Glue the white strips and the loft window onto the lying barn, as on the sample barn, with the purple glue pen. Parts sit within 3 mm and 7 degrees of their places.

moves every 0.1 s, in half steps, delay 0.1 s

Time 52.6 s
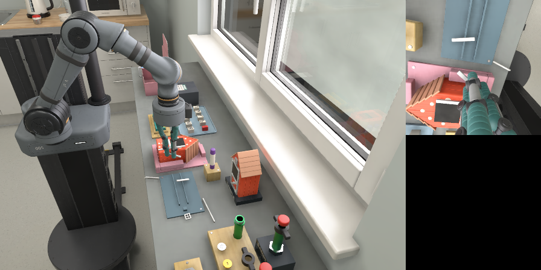C536 R475658446499600500457500410013e425555441

R523492555500560500500
R523496555500562500500
R523496555500562500500
R523498552500558500500
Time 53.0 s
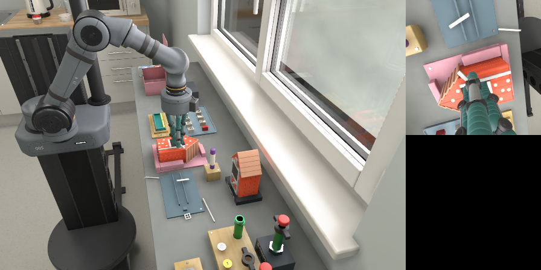C536 R480655458499600500421499439013e429556448

R521502548499554499500
R513514533499538499500
R505522515501518499500
R502516504501506499500
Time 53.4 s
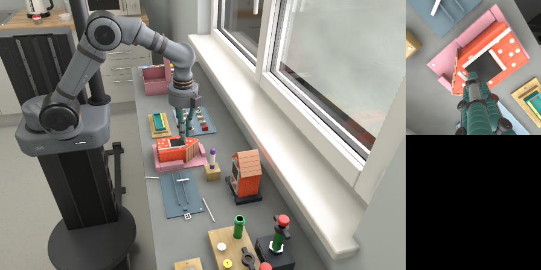C536 R485656468499600499404499473013e434558454

hold
hold
R499500501
R497504500
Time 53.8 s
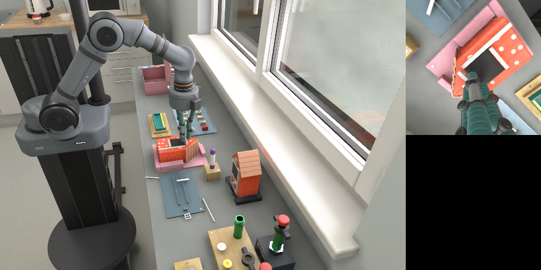C536 R485658469500600500403500476013e435559454

R499506499
R499508499500502500500
R500506500
R500506500
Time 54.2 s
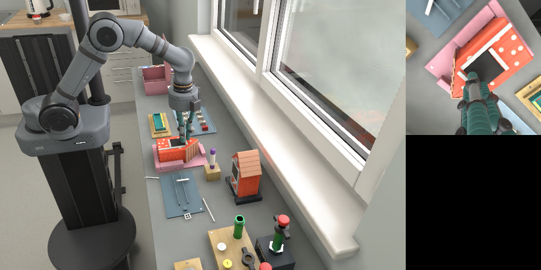C536 R485660469500600500403500476013e435559454

R500504500
R500504500
R500504500
hold
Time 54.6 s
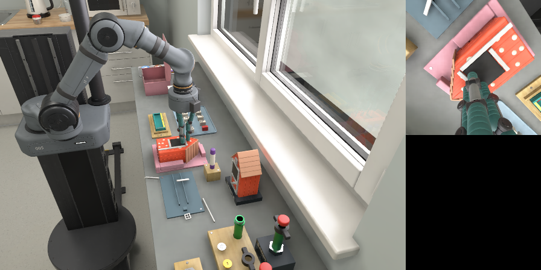C536 R485661469500600500403500477013e435560454

R500502500
R501504499
hold
R500500500
hold
